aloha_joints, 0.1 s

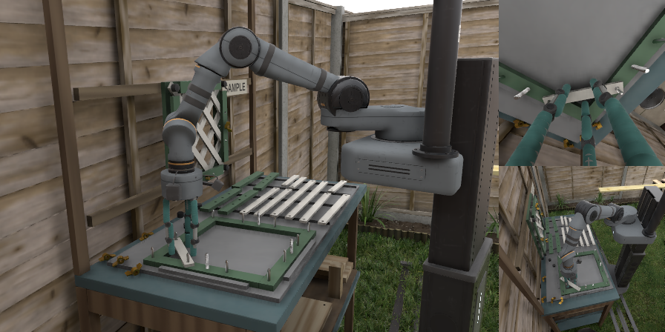R joints -38 -8 58 93 -8 32 -49, 463 395 41, 1 1 -100, -100 5 -1, 48. Torso joints 866. Base. Camera -268 1095 476, 58 -78 -22, -80 -60 -1
[-0.671, -0.141, 1.017, 1.627, -0.135, 0.561, -0.864, 0.38, 0.866, 0.000, 0.000, 0.000]

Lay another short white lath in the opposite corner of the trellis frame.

[-0.668, -0.143, 0.986, 1.643, -0.140, 0.578, -0.868, 0.38, 0.866, 0.000, 0.000, 0.000]
